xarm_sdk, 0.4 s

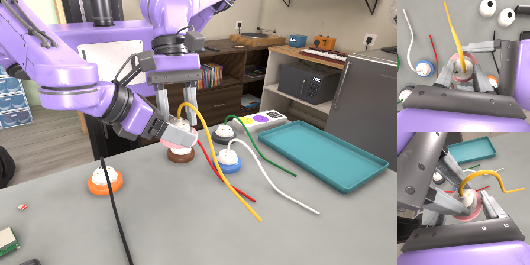R 600 -9 159, -4 82 -57, 100 5 0, 74. L 599 -5 177, 38 -6 -92, -13 -99 1, 43. Camera 1005 -191 405, -76 43 -49, 48 88 3
right.set_servo_cartesian([600.2, -8.9, 159.1, 179.8, -55.3, 93.1])
right.set_gripper_position(668)
left.set_servo_cartesian([599.2, -5.4, 177.4, 179.2, -22.4, -7.0])
left.set_gripper_position(392)

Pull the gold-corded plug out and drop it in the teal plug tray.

right.set_servo_cartesian([599.5, -9.4, 150.0, 180.3, -54.9, 92.9])
right.set_gripper_position(578)
left.set_servo_cartesian([599.0, -5.2, 198.1, 179.2, -22.8, -7.0])
left.set_gripper_position(302)
